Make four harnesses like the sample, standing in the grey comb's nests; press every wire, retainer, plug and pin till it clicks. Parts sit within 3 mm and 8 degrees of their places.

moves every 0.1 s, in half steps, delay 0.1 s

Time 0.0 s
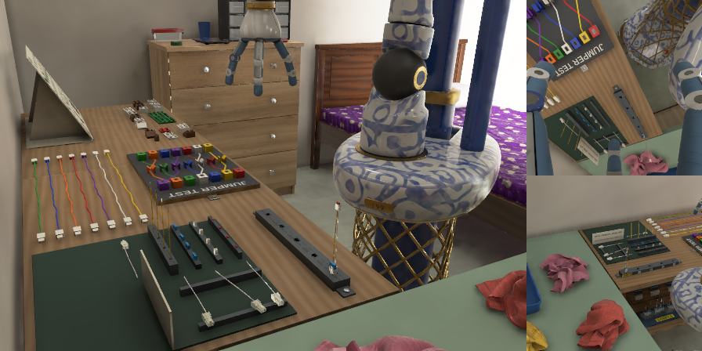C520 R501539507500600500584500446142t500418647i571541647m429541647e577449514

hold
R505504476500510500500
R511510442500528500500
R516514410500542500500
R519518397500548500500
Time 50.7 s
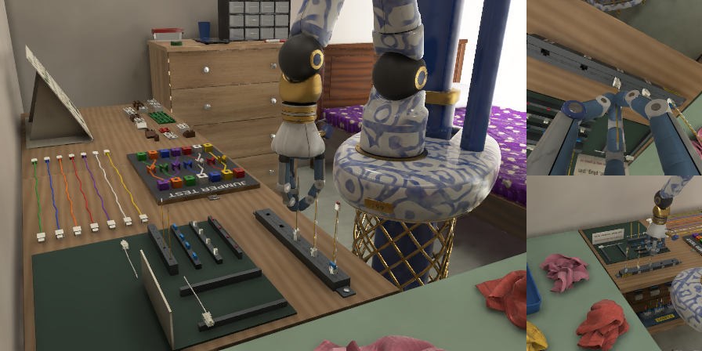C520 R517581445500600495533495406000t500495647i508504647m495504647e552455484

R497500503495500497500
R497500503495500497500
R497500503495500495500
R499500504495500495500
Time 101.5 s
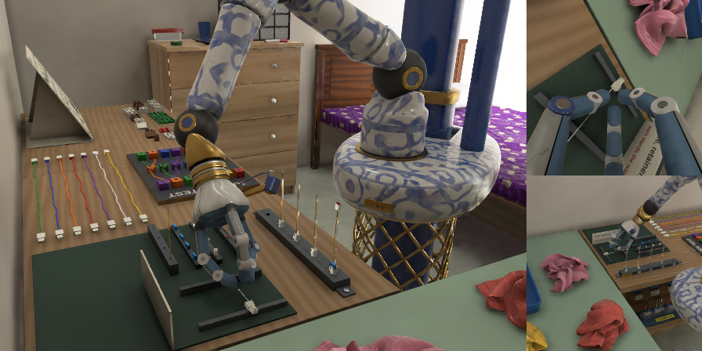C520 R493591402531570436438465430013t500485646i512507646m487507646e508486482

R500512500
hold
hold
R500500500
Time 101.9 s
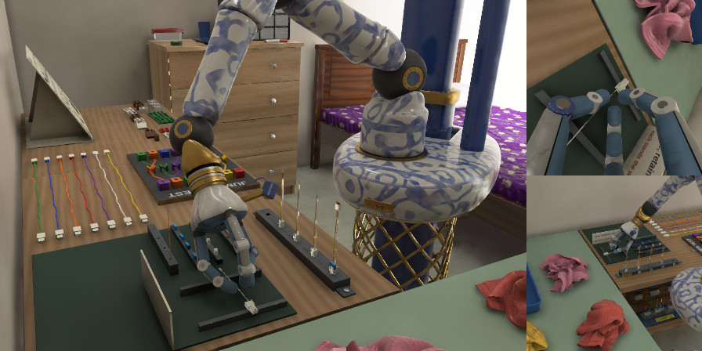C520 R493593402534570438441465428013t500485646i512507646m487507646e507488481

R500502498
R500514500
R500524500
R500520500500498500500
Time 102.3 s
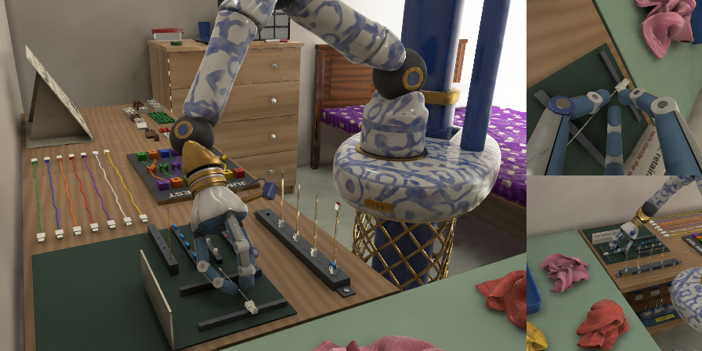C520 R493594402534570438441465428013t500485646i512507646m487507646e506489481

hold
hold
Rt500502500i498499500m502499500
Rt500504500i496498500m504498500
Rt500504500
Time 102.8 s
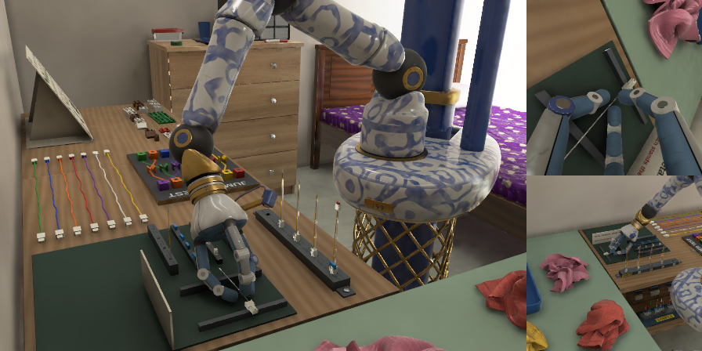C520 R493597402535570438442465427013t500486646i512507646m488507646e505491480

Rt500504500i496498500m504497500
Rt500504500i496498500m504497500
Rt500504500i496498500m504497500
Rt500505500i496497500m505497500
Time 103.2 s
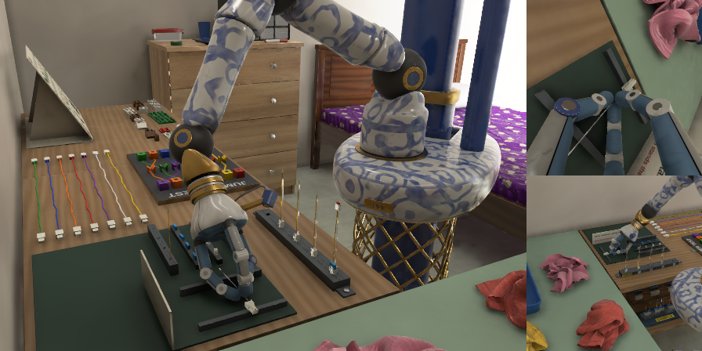C520 R493597401535570438441465427003t500491646i508505647m492505647e505491480

Rt500502498i497498497m504498497
Rt500502498i496498497m505497496
hold
Ri498499499m503497498
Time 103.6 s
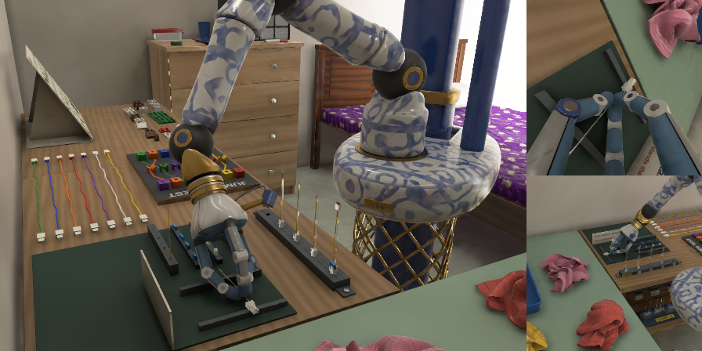C520 R493597401535570438441464427000t500491646i506503646m494504646e505491480

Rm502497498
R500498500
R500488500
R500478500
R500474500t500503498i499500500
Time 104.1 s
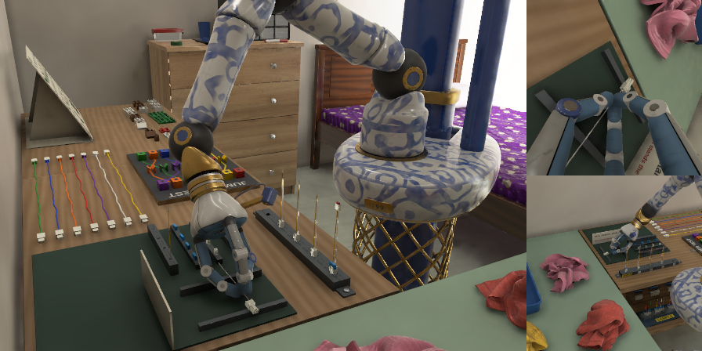C520 R493595401535570438441464427000t500491646i505503645m494504646e506490480

R500476500
R500484500
hold
Ri501500500m502496498
